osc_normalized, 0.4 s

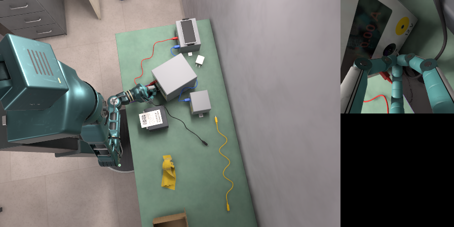R 295 169 55, 65 20 -74, -69 -27 -68, 0, tips 0 -8 150, 6 4 150, -6 4 150. Base. Camera 327 -204 1253, 3 19 -98, 99 -17 0

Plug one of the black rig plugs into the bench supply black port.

[-0.013, -0.005, 0.018, 0.000, 0.000, 0.000, 0.64, 0.000, 0.138, -0.100, -0.185, -0.105, -0.163, 0.185, -0.105, -0.156, 0.000, 0.000, 0.000]
